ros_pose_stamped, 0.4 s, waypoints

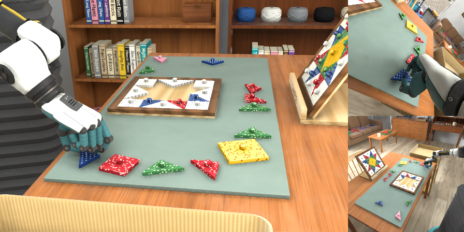R 277 -743 20, 0 1 -100, 94 -34 0, 11, tips 18 28 107, 18 65 108, 6 44 74, -10 41 66, -22 39 60. Base. Camera 333 -1500 414, 15 91 -39, 98 -18 -3
pose: {position: {x: 0.2766, y: -0.7429, z: 0.0200}, orientation: {x: -0.818, y: -0.575, z: -0.002, w: 0.002}}
gripper: {position: 0.0113}
thumb: {thumb_x: 0.0177, thumb_y: 0.0283, thumb_z: 0.1067}
index: {index_x: 0.0179, index_y: 0.0655, index_z: 0.1076}
middle: {middle_x: 0.0061, middle_y: 0.0436, middle_z: 0.0738}
ring: {ring_x: -0.0100, ring_y: 0.0405, ring_z: 0.0658}
little: {little_x: -0.0215, little_y: 0.0388, little_z: 0.0597}
base: {forward: 0.0000, left: 0.0000, turn_left: 0.000}

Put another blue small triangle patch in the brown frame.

pose: {position: {x: 0.2773, y: -0.7424, z: 0.0131}, orientation: {x: -0.818, y: -0.575, z: -0.001, w: 0.001}}
gripper: {position: 0.0116}
thumb: {thumb_x: 0.0176, thumb_y: 0.0283, thumb_z: 0.1067}
index: {index_x: 0.0183, index_y: 0.0649, index_z: 0.1075}
middle: {middle_x: 0.0061, middle_y: 0.0438, middle_z: 0.0736}
ring: {ring_x: -0.0100, ring_y: 0.0405, ring_z: 0.0656}
little: {little_x: -0.0211, little_y: 0.0387, little_z: 0.0592}
